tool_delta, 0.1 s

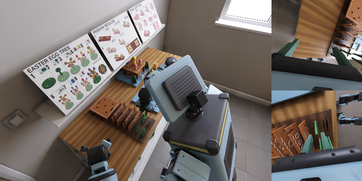R 49 888 589, -1 100 -1, 86 0 -51, 26. L -184 819 293, -6 91 40, 44 -33 83, 110. Base. Camera 1858, -1 74 68, 100 1 0

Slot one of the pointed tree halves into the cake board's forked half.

R500500504500500500500 L500500500
